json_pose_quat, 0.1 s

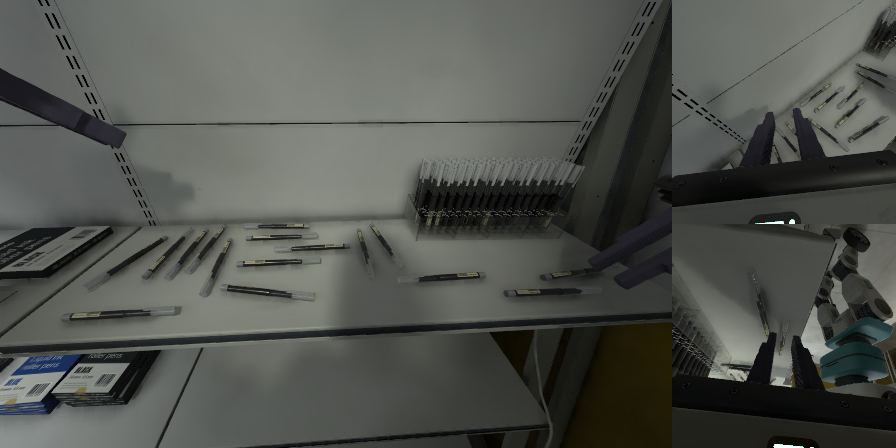R 480 -310 1148, -16 62 -77, -97 -25 0, 24. L 405 405 1314, 70 -23 -67, -31 -95 0, 30. Base. Head 13 31. Camera 158 21 1367, 84 20 -51, 23 -97 0
{"right": {"position": [0.480, -0.310, 1.148], "rotation": [0.209, -0.743, 0.575, 0.271], "gripper": 0.024}, "left": {"position": [0.405, 0.405, 1.314], "rotation": [0.065, 0.903, -0.142, 0.401], "gripper": 0.030}, "base": [0.000, 0.000, 0.000], "head": [0.230, 0.540]}

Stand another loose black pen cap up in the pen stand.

{"right": {"position": [0.480, -0.310, 1.143], "rotation": [0.208, -0.744, 0.574, 0.270]}}
